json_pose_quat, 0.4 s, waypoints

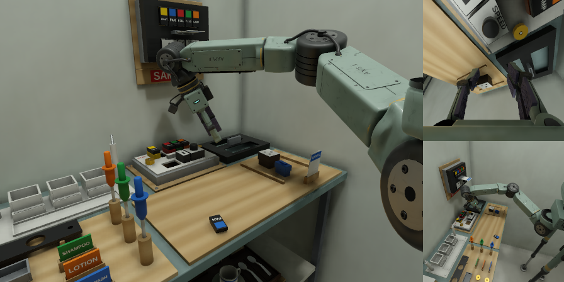R 799 -78 116, -14 -44 -89, 90 -43 7, 57. Base. Camera 174 327 343, 80 -50 -32, -54 -84 -1
{"arm": {"position": [0.799, -0.078, 0.116], "rotation": [0.156, 0.826, 0.511, -0.180], "gripper": 0.057}, "base": [0.000, 0.000, 0.000]}

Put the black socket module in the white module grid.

{"arm": {"position": [0.732, -0.166, 0.116], "rotation": [0.039, 0.965, 0.204, -0.159]}}
